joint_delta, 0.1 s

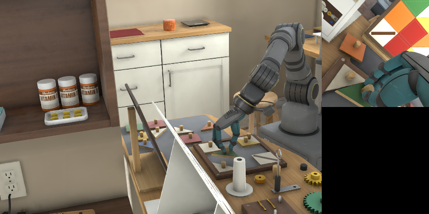R joints -22 26 14 80 -43 59 72, 541 219 62, 0 0 -100, 94 -35 0, 5, tips 13 29 104, 20 47 105, 5 45 105. Torso joints 356. Base. Camera 1101 1042 568, -38 -85 -35, -90 43 -7

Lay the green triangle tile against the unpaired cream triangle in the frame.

R485517491504484495540495t500507498i499496499m500496498
